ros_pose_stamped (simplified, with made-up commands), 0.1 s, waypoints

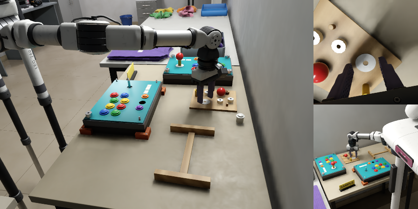R 881 215 30, -1 -1 -100, -52 -86 2, 46. Base. Camera 1004 -554 480, -33 78 -52, 93 35 -7
pose: {position: {x: 0.8812, y: 0.2147, z: 0.0301}, orientation: {x: 0.963, y: -0.268, z: -0.004, w: 0.007}}
gripper: {position: 0.0464}
base: {forward: 0.0000, left: 0.0000, turn_left: 0.000}

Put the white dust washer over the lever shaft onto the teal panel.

pose: {position: {x: 0.8807, y: 0.2148, z: 0.0188}, orientation: {x: 0.964, y: -0.264, z: -0.004, w: 0.006}}
base: {forward: -0.0004, left: -0.0003, turn_left: 0.000}
